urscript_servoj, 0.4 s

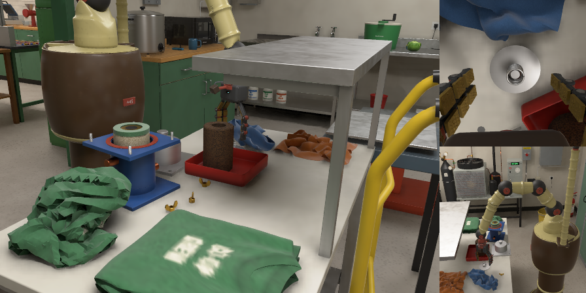R joints -12 38 38 80 -1 24 -59, 592 123 62, 0 -1 -100, 95 -32 0, 112. Torso joints 363. Camera 1329 -1020 483, -54 78 -33, 82 57 3
servoj([-0.2155, 0.6617, 0.6703, 1.3898, -0.0091, 0.4203, -1.0220])
rq_move(39)
set_torso([0.363])

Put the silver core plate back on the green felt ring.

servoj([-0.2111, 0.6647, 0.6696, 1.3869, -0.0082, 0.4202, -1.0267])
